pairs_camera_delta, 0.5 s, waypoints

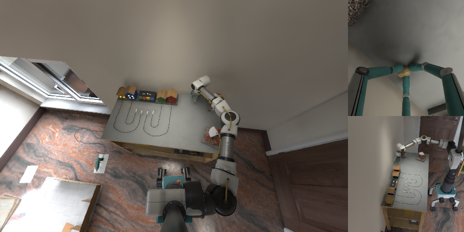R 201 -174 1158, -9 30 95, -96 24 -17, 15, tips 0 -13 198, 12 7 199, -13 8 199. Base. Camera 965, 0 -46 -89

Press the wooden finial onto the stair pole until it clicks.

position x=+0 y=-4 z=-22 rotation rx=-0.6 ry=-0.3 rz=-0.4 grip=-14 thumb thumb_x=+0 thumb_y=+14 thumb_z=-5 index index_x=-18 index_y=-11 index_z=-8 middle middle_x=+20 middle_y=-13 middle_z=-9 | base forward=+0 left=+0 turn_left=+0.0
